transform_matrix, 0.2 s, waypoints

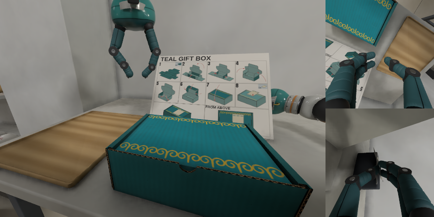R 728 -274 84, 79 62 -3, 3 1 100, 0, tips 0 -6 144, 12 4 146, -12 5 146. L 489 96 192, 0 0 -100, -25 97 0, 19, tips 0 19 146, 12 -18 146, -12 -18 146. Base. Head 5 18. Camera 196 8 193, 95 9 -30, 9 -100 0
right matrix: -0.615 0.032 0.788 0.728 0.788 0.013 0.615 -0.274 0.009 0.999 -0.033 0.084; gripper: 0.000; thumb: 0.000 -0.006 0.144; index: 0.012 0.004 0.146; middle: -0.012 0.005 0.146
left matrix: -0.969 -0.248 0.001 0.489 -0.248 0.969 -0.001 0.096 -0.001 -0.002 -1.000 0.192; gripper: 0.019; thumb: 0.000 0.019 0.146; index: 0.012 -0.018 0.146; middle: -0.012 -0.018 0.146
base: 0.000 0.000 0.000
head: 0.091 0.308

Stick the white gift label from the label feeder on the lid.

right matrix: -0.615 0.031 0.788 0.728 0.788 0.013 0.615 -0.274 0.009 0.999 -0.032 0.085; thumb: 0.000 0.022 0.124; index: 0.012 -0.021 0.130; middle: -0.012 -0.018 0.131
left matrix: -0.969 -0.248 0.002 0.489 -0.248 0.969 -0.001 0.096 -0.001 -0.002 -1.000 0.192; gripper: 0.020; middle: -0.012 -0.018 0.147
